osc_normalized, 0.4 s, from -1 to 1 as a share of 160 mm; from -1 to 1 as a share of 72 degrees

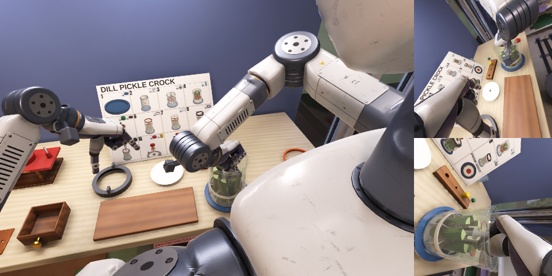R 386 -42 128, -31 -50 -81, 83 -56 3, 0, tips 12 42 125, 17 50 125, 7 43 69, -10 41 62, -21 40 56. L 487 264 217, 1 0 -100, -38 92 0, 71, tips 16 12 123, 15 -105 124, 6 -44 74, -10 -40 66, -21 -39 60. Base. Camera 2 203 621, 72 -29 -63, -39 -92 -2

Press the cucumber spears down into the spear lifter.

[0.029, -0.013, 0.008, 0.019, 0.031, 0.001, 1.00, 0.000, 0.000, 0.000, 0.000, 0.000, 0.000, 0.000, 0.001, -0.025, 0.000, 0.006, -0.024, 0.000, 0.006, -0.017, 0.000, 0.000, 0.000, 0.000, 0.000, 0.000, -0.49, 0.000, 0.000, 0.000, 0.000, 0.000, 0.000, 0.000, 0.000, 0.000, 0.000, 0.000, 0.000, 0.000, 0.000, 0.000, 0.000, 0.000, 0.000]
